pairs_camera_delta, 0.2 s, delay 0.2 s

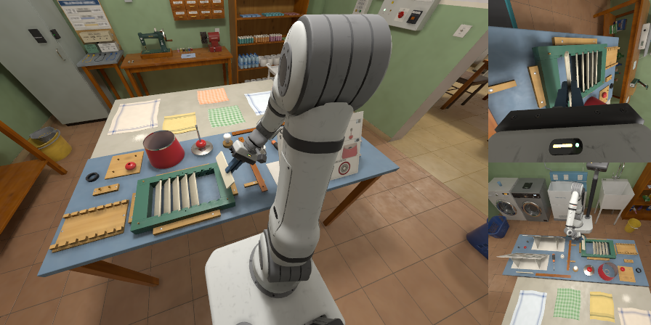R -58 30 645, -64 68 36, -69 -29 -66, 6. Base. Camera 656, 0 -66 -75

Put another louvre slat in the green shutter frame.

position x=-48 y=+38 z=+32 rotation rx=-0.1 ry=-0.9 rz=+0.8 grip=-6
